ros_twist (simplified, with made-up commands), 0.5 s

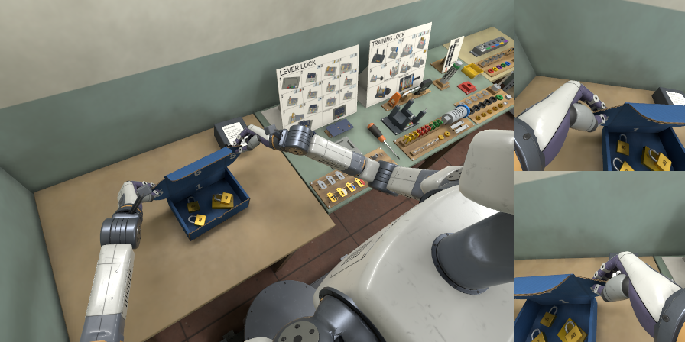R 593 -52 174, 21 66 -72, 95 -32 -1, 0, tips 14 41 124, 23 52 125, 6 55 125, -10 40 63, -21 39 57. L 605 240 174, 15 -67 -73, -97 -23 1, 0, tips 14 -39 124, 24 -50 125, 6 -52 125, -10 -40 63, -21 -39 57. Base. Camera 170 309 934, 35 -40 -84, -61 -78 12

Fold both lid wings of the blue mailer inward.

right_twist: {linear: {x: -0.030, y: 0.025, z: 0.000}, angular: {x: 0.02, y: -0.03, z: -0.70}}
right_gripper: {position: 0.000}
right_thumb: {thumb_x: 0.002, thumb_y: 0.000, thumb_z: -0.001}
right_index: {index_x: 0.000, index_y: 0.000, index_z: 0.000}
right_middle: {middle_x: 0.001, middle_y: -0.002, middle_z: 0.000}
right_ring: {ring_x: 0.000, ring_y: 0.001, ring_z: -0.008}
right_little: {little_x: -0.001, little_y: 0.001, little_z: -0.005}
left_twist: {linear: {x: -0.030, y: -0.024, z: 0.001}, angular: {x: -0.01, y: -0.03, z: 0.70}}
left_gripper: {position: 0.000}
left_thumb: {thumb_x: 0.002, thumb_y: 0.000, thumb_z: -0.001}
left_index: {index_x: -0.001, index_y: 0.002, index_z: -0.002}
left_middle: {middle_x: 0.000, middle_y: 0.003, middle_z: -0.002}
left_ring: {ring_x: 0.000, ring_y: -0.002, ring_z: -0.008}
left_little: {little_x: -0.001, little_y: -0.001, little_z: -0.004}
cmd_vel: {linear: {x: 0.000, y: 0.000}, angular: {z: 0.000}}
